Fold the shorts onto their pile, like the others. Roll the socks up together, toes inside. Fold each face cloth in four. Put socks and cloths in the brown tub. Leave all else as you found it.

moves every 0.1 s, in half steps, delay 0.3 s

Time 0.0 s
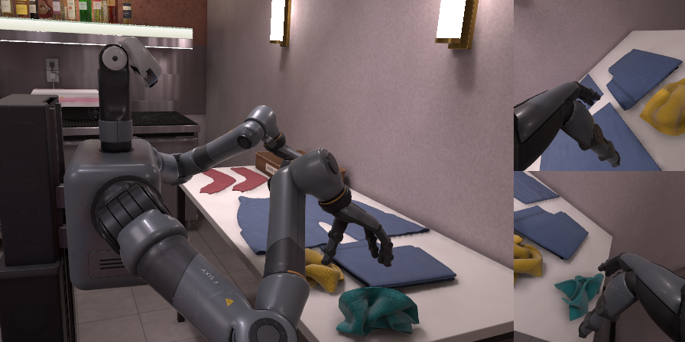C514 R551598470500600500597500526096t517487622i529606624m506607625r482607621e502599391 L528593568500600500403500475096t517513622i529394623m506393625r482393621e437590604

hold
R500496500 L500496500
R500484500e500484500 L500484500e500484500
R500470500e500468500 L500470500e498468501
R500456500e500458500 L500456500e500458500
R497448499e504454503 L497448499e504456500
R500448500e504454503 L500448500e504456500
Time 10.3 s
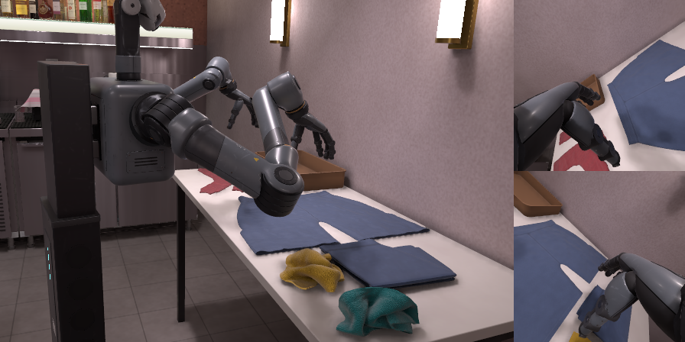C514 R538568574500600500587500549096t517487622i529606623m506607625r482607621e511569487 L492563663500600500413500451096t517513622i529394623m506393625r482393621e392560676

R498500501 B500500474
R498500501 L498500501 B500500481
B500500489
R499500503 L497500504
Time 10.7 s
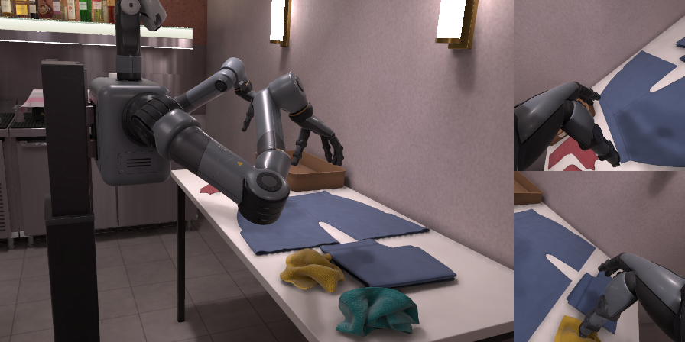C514 R540568559500600500592500538096t517487622i529606623m506607625r482607621e503569474 L505563652500600500408500462096t517513622i529394623m506393625r482393621e408560676

hold
hold
hold
hold
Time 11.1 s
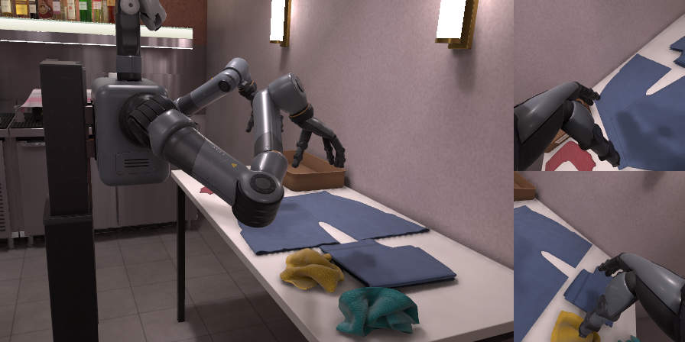C514 R540568555500600500593500536096t517487622i529606623m506607625r482607621e500569471 L507563650500600500406500465096t517513622i529394623m506393625r482393621e413560676

R474524506t500501500i500499500m500499500r500499500 L489528519t500499500i500501500m500501500r500501500
R449548514t500504501i500496501m500495500r500495500 L479558538t500496501i500504501m500505500r500505500
R439558517 L473568545502500499500
R441556516501498497500t500507501i499492501m500493500r501493500 L475566544t500493501i499508501m500507500r501507500
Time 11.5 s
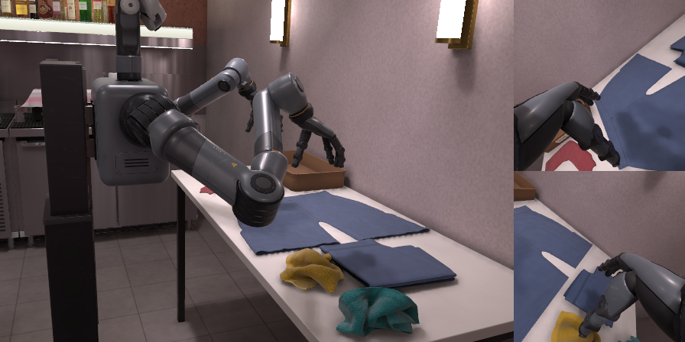C514 R540569555501600500593499536096t517487622i529606623m506607625r482607621e500569471 L507563650500600500406500465096t517513622i529394623m506393625r482393621e413560676

R447558515t500509501m500495500e467550505 L480566539501498497500t500491501m500505500
R453558513i499492500m500493500r501493500e442596540 L482564536i499508500m500507500r501507500
R456554511t500506500m500490500e424610554 L484562535t500494500
R457552513500500500500t500507500i499494500m500493500r501493500e424584540 L483562533t500493500i499506500m500507500r501507500
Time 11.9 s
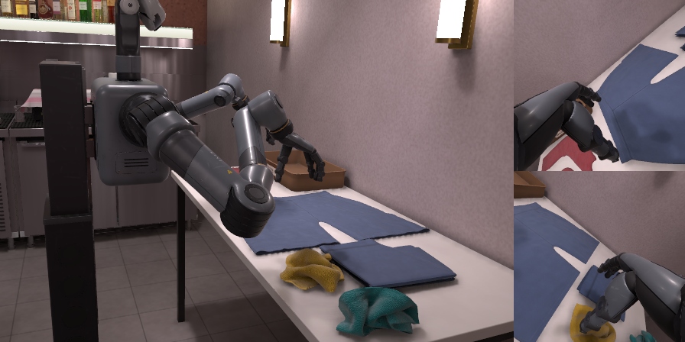C514 R527581559502600501593498537090t517493623i528599625m506601625r483600621e495574469 L502578660501600500407501464090t517507623i528401625m506399625r483400621e400565675

R459554512t500505500i500495500m500495500r501490500e438552515 L482560531i500505500m500510500r501510500
R464554509499498498500t500507500i499493500m500493500r501493500e454526494 L484556526502498499500t500493500i499507500m500512500r501507500
R470552506i499490500m500490500r501491500 L487556522i499510500m500511500r501509500
R474552506t500507500i499494500m500488500r501494500 L489556519t500493500i499506500m500506500r501506500
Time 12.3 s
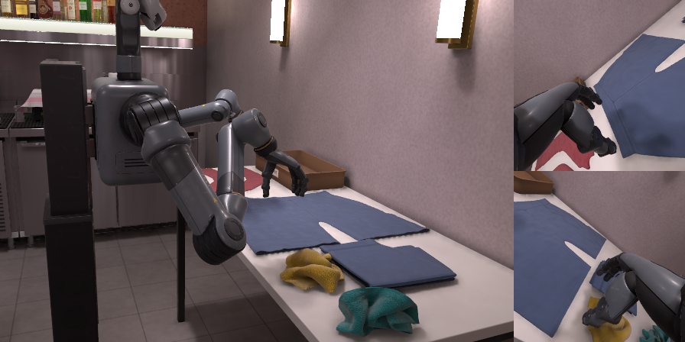C514 R518593562502600501593498537073t517502624i528592625m506591625r483593621e481594477 L498591667502600500407501464074t517498624i528408625m506407625r483407621e389569672

R478550505502500499500t500511500i500495500m500495500r501494500 L491554518502500499500t499489500i500505500m500505500r501510500
R480550505t500511500i500495500m500495500r501494500 L492554515t499489500i500505500m500505500r501506500
R486550503t500510500m500495500 L494552510t500490500m500505500r500505500
R489550501t500503500i500495500r500495500 L495552507501498497500t500497500i500505500m500505500r500505500
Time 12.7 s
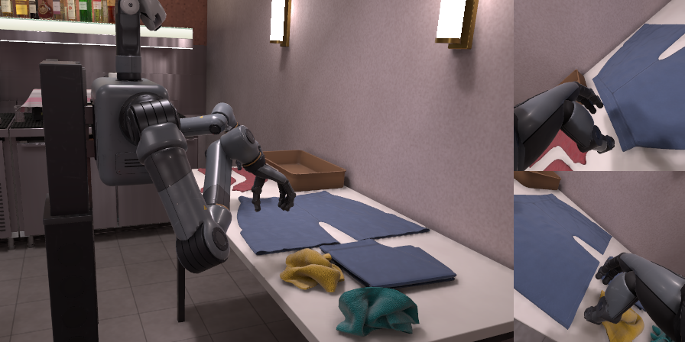C514 R512603563503600501593497537058t517508624i527583625m506582625r484583621e473598475 L496602671502600501407502463058t517492624i527417625m506418625r484416621e383573669

R493548499t500503500i500495500m500495500r500495500 L496550504t500497500i500505500m500504500
R496546500t500499500i500499500m500499500 L496548502500500500500t500501500i500501500m500501500
R496546500t500508498i500495499m500497499 L499546503t501492498i500505499m500502499
R497544499t500501500i500498500m500499500e491496487 L499544503t500499500i500502500m500501500
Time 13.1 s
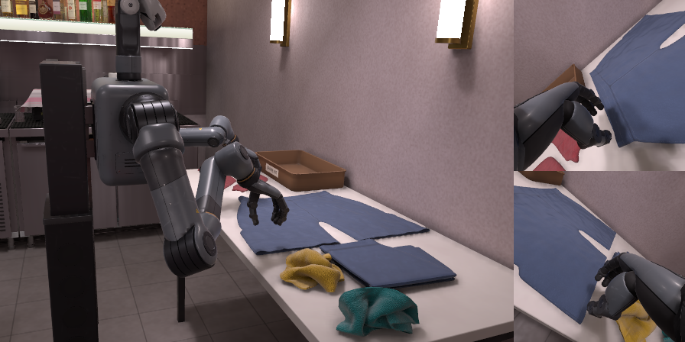C514 R508615564503600501593497537041t517519624i526577625m506575625r485577621e467599471 L494615674503600501407504462041t517481624i526423625m506424625r485424621e380576666

R500542500t500506499i500496499m500498499 L496544502t500494499i500505499m500502499
R498540501t501512498i499492499m500496499 L498540501t500503501i500500501m500501501
R498524501t500498500i500500501m500500501 L498524501
Ri500502501m500501501
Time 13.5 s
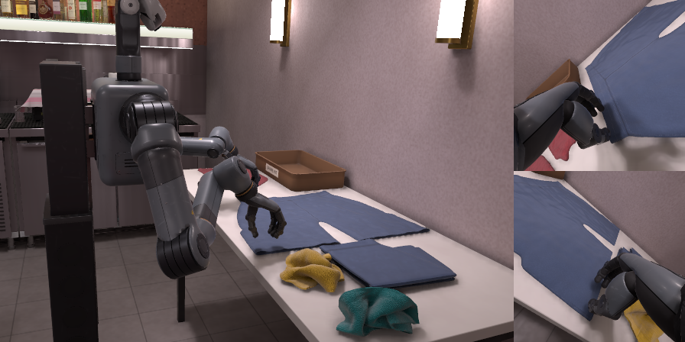C514 R508625564503600501593497537034t517523623i526573624m506573624r485574621e463598468 L494625675503600501407503463034t517477623i526427624m506426624r485426621e379579663

L500500500
R499500498
hold
hold
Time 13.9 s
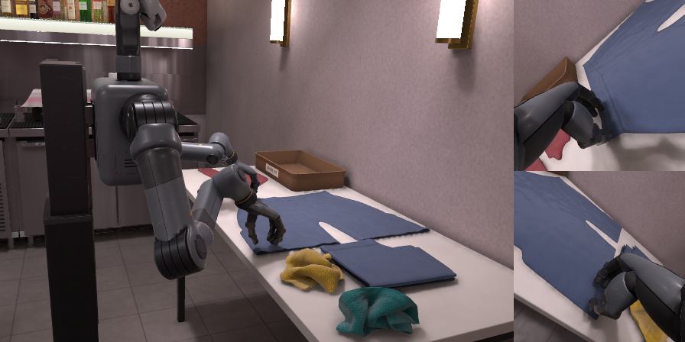C514 R508629564503600501593497537033t517523623i526572625m506572625r485574621e462598467 L494629675503600501407504463036t517479624i526427625m506427625r485426621e379581661

R501504502 L502504499
R501510502501498497500 L504510500
R503512501 L504512500
R503512501 L506510499
R501510502 L505510497
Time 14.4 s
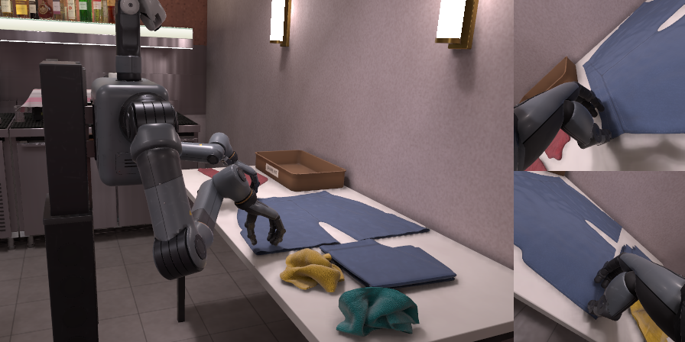C514 R508630564503600501593497537036t517521623i526573625m506573625r485574621e462598467 L494630675503600501407504463036t517479624i526427625m506427625r485426621e379582661

R501510502501500497500 L504510498
L502506499
R500502500
L500500500
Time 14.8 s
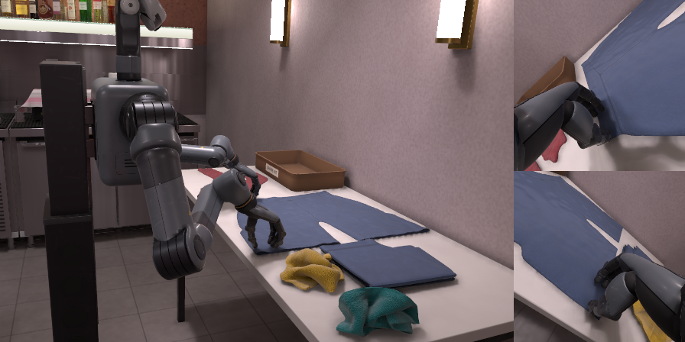C514 R508632564504600502592495538036t517521623i526573625m506573625r485574621e461598467 L495632675503600501407504463036t517479624i526427625m506427625r485426621e380583661

hold
R500500500
R500502500 L500504500
R500506500 L500506500
R500506500 L500506500
R500506500 L500506500
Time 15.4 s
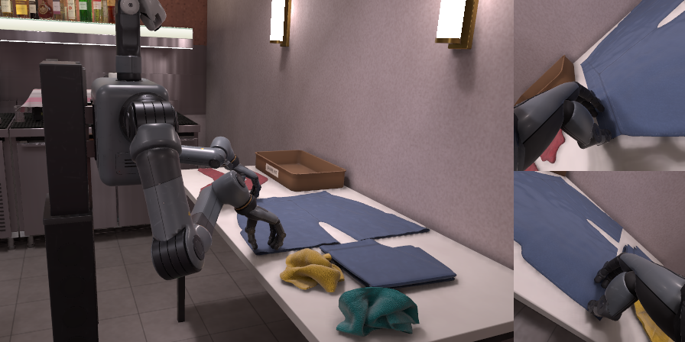C514 R508633564505600502592494538036t517521623i526573625m506573625r485574621e461598466 L495633675503600501407504463036t517480624i526427625m506427625r485426621e381583661

R500506500 L500506500
R500508500 L500506500
Rt500500501 L500508500
Li500500499
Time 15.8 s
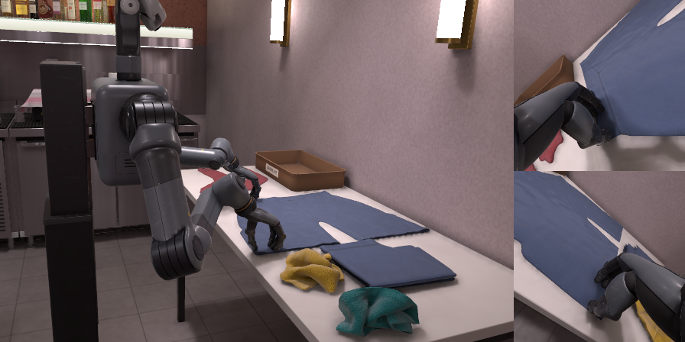C514 R508635564505600502592494538036t517521623i526573625m506573625r485574621e461598466 L495635675503600501407504463036t517480624i526427625m506427625r485426621e381584660

L500508500t499500500
Rt500499501 Lm500499499
hold
Li500501500
R502508499t500498500 L501508502
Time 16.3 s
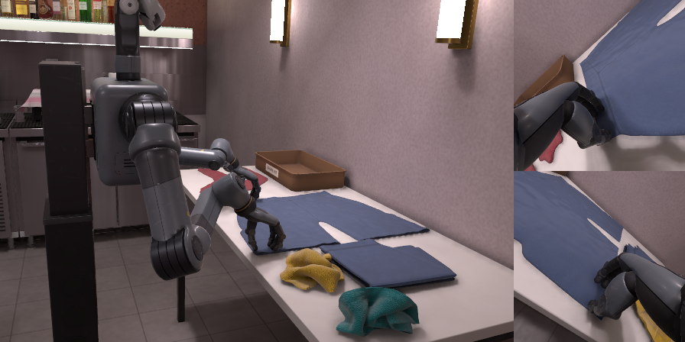C514 R508634564505600502592494538035t517521624i526573625m506573625r485574621e461598467 L495635674504600501407504463036t517480624i526427625m506427625r485426621e381584660

R502506499
Lm500500501
hold
Rt500498500 Lt500499500
hold
Lt501499500
R500506500499500503500 L498508501499500503500
R500508500497500504500
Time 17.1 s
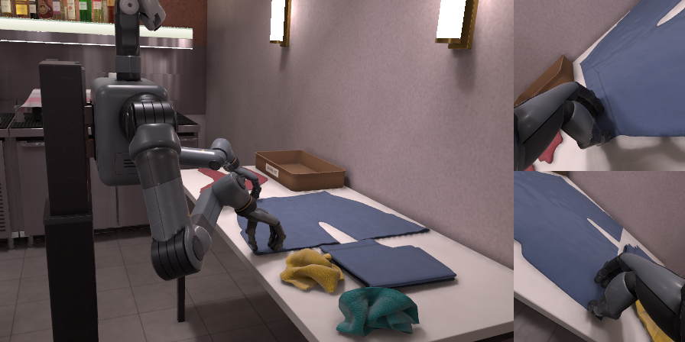C514 R508634564505600502592494538036t517521624i526573625m506573625r485574621e461599467 L496635674503600501407504462036t516480624i526427624m506427625r485426621e381584660

R503508501497500504500 L501508502499500503500
R502506499497500504500 L500508500497500504500i500500501
R500506500498500505500 L500508500498498505500
R500508500
R500508500497500504500m500501500 L498510501499500503500
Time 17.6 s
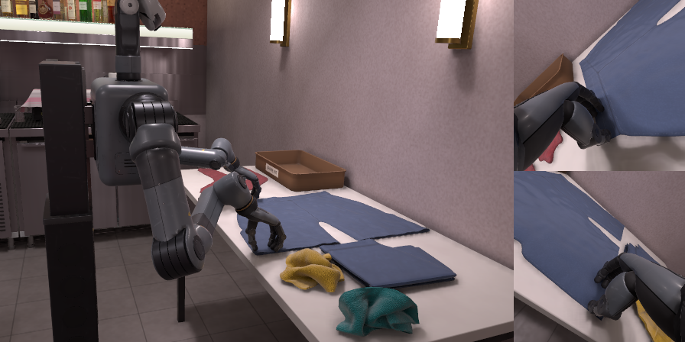C514 R508635564503600501592497538036t517521623i526573625m506573625r485574621e461599467 L496635675502600501407502463036t517480624i526427624m506427625r485426621e382584660

L498510501
hold
Lm500500499
Li500499500
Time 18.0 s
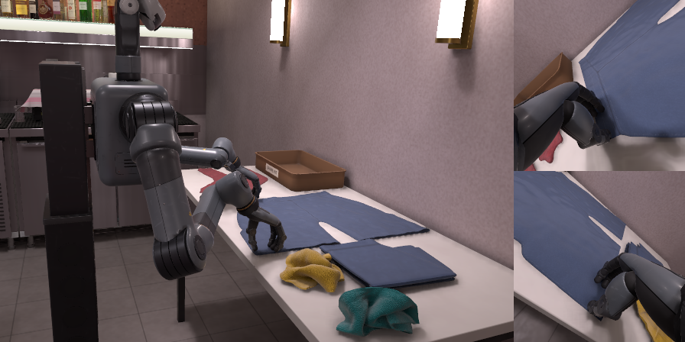C514 R508635564501600501592499538036t517520624i526573625m506573624r485574621e462599468 L496635674501600500408501462035t517479624i526428625m506427625r485426621e382584661

Lm500499500
hold
Li500499500
Rt500502500i500499500m500499500r500498500 Lt500498500i500501500m500502501r500502500
Rt500507499i500496499r501493500 Lt500494499i500504499m500501500r501507500
Rt501514497i499492498m500496499 L498508501t501488498i499507499m500502500
Rt502519496i499489498m500495499 Lt501485497i499510498m500504499
R499508498t502517496i499489498m500494499r500497500 Lt501486497i499510498m500504499r500503500
R499508498t501514496i499490498m500495499r500497500 L497508499t501487497i499510498m500505499r500503500
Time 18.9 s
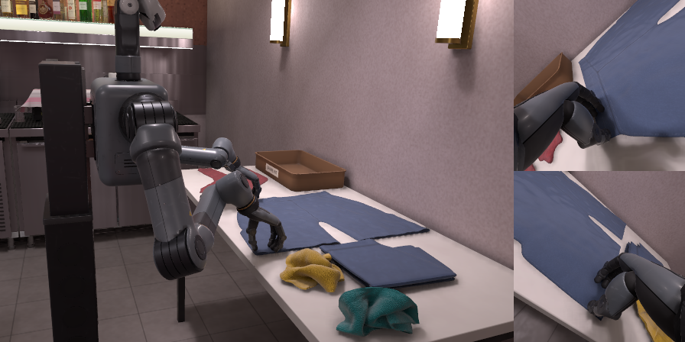C514 R508635564501600500592499538035t517521624i526572625m506572624r485572621e462599468 L496635675501600500407501462034t517478624i526428625m506428625r485428621e382584661

Rt500504499i500494499m500496500r500496500 Lt500495499i500506499r500503500
Rt499497501i500498500r500496500 L498508501t499501500i500503500r500503500
R499508498t499493503i500500501m500499501r500496500 Lt499505502m500501501r500503500
Rt499493503i500501501 Lt499506502i500500501m500500501r500503500
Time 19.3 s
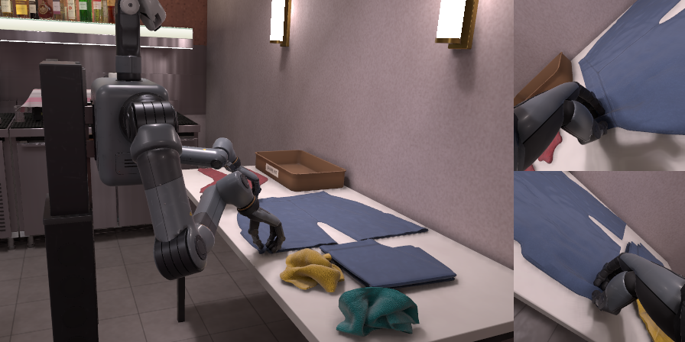C514 R509635565501600500592499538007t519541619i525563623m506566623r486566621e462599468 L496635675501600500407501462012t518463621i525436623m506432623r486434621e382584661

Rt499494502i500502501r500498500 Lt499505502i500499501
Rt500495502m500500501r500498500 Lr500502500
Rt500496501i500502501 Lt500502501
R499510498t500496501i500503501m500500501r500501500 L498510501t500503501i500499501r500499500
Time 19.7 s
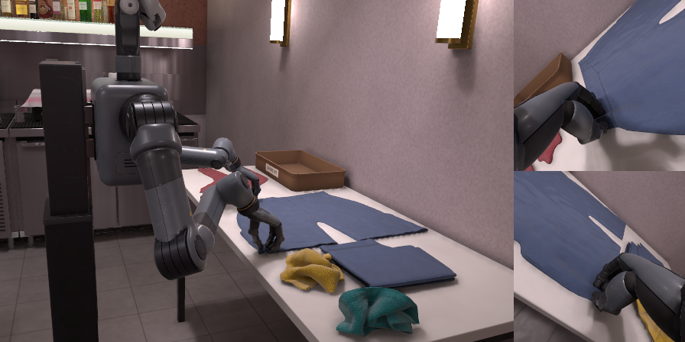C514 R509635565501600500592499538010t518536621i525560623m506564623r486561621e462599468 L496635675501600500407501462013t517465622i525438623m506434624r486438621e383584661

Rt499494501i500505501m500502501r500505500 Lt500504501i500497501m500499501r500495500
Rt499493501i501506501m500503501r499508500 Lt500505501i500495501m500498501r499493500
R499510498t499493501i501507501m500503501 Lt500505501
Rt500494501m500503501 L498510501t500505500i501494500
Rt500494501i501506501m500503501 L498508501i501494501
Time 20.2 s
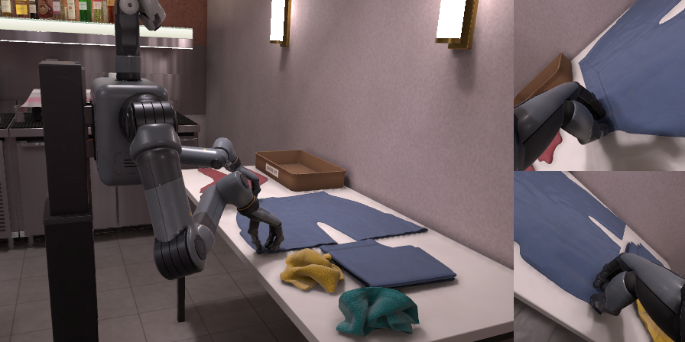C514 R509635564501600500592499538015t517532622i525562624m506565624r486561621e462599468 L496635674501600500407501462017t517469623i525438624m506434624r486438621e383584661

R500508500 Lt500504500i501494501m500498501
Rt500499501i500502501m500500501r500499500 Lt499500500i500498501m500501500r500501500
Rt500505499i500499500m500499500r500495500 Lt500493499i500501500r500505500
Rt501513497i500495499m500497499 Lt501486497i500505499m500503499
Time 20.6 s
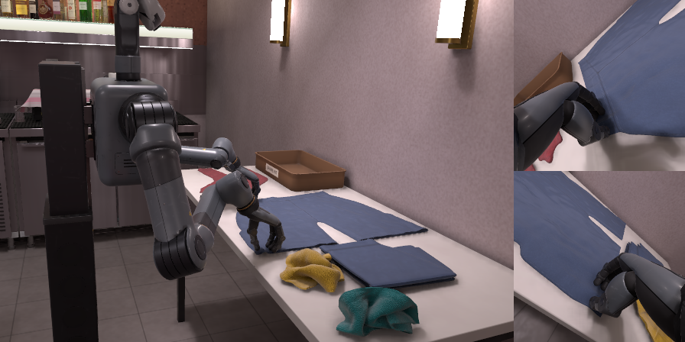C514 R508635564501600500592499538022t517528623i525566624m506566624r486567621e462599468 L496635674500600500407501462023t517473624i525435624m506433624r486433621e382584661

Rt502520494i499491497m500495498r500495500 Lt502480494i499508497m500505498
Rt502518494i499491497m500494498 L498510501t502481494i499510497m500506498r500502500
Rt502518493i499489497m500494498 L498508501t502483494i499510497m500506498r500502500
Rt501511496i499493498m500495499r500499500 Lt501489496i499508498m500504499
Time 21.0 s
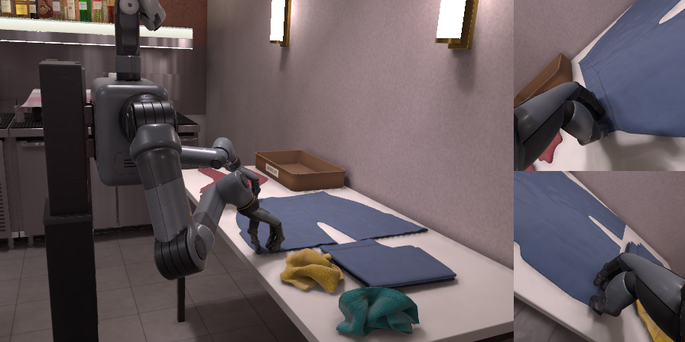C514 R508635565501600500592499538016t517533622i525565624m506566624r486563621e462599468 L496635674500600500407500462015t517467622i525436624m506434624r486437621e382584661

R499508498t501508498i500494499r500499500 Lt501490496r500502500
R499508498t501504499i500495499m500498500r500498500 Lt500493498i499506499m500504500r500502500
Rt500500501i500497500m500499501r500497500 L498510501t500497499i500505499m500503500
R499510498t500498501i500498500r500497500 Lt500496499
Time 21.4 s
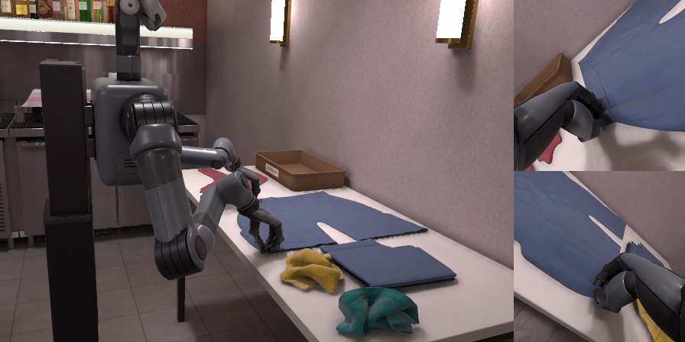C514 R508635564500600500592500538000t518544619i525560622m506560622r486561621e462599468 L496635675500600500407500462004t518458620i525438623m506437623r486439621e383584661

Rt500497501i500499500m500500501 Li500505499m500504499r500502500
Rt500500501i500498500m500499501r500498500 Lt501493498i499506499
Rt500505499i500495499m500498500 Lt502485494i499511497m500507498
R499508498t501510496i499493498m500497499 L496508500t502480491i499514496m500508498
Rt502518492i499488496m500494498r500498500 Lt503477489i499515494m500509497
Rt503520490i499486495m500493497 Lt503476488i499516494m500509497r500501500
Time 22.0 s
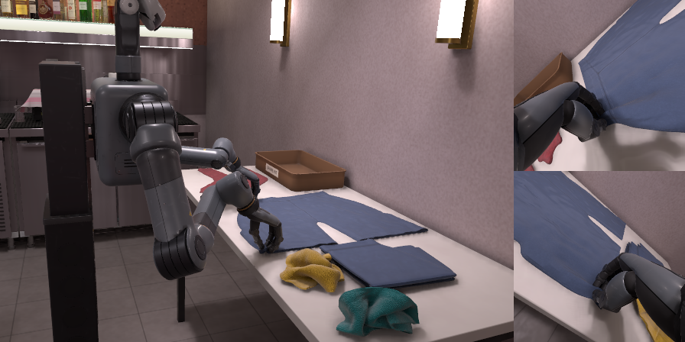C514 R509635565501600500592499538001t518542621i525559623m506559623r486558621e462599468 L496635675501600500407501462004t518459621i525439624m506438624r486442621e383584661

Rt503522489i499485494m500493497 Lt503475487i499517493m500510496r500502500
Rt503523488i499484494m500493497
Rr500499500 L498510501
Rt504523488i499483493m500492497
R499510498r500499500 Lm500510496
Rt504524488r500499500
Ri499482493m500491497
Li499518493
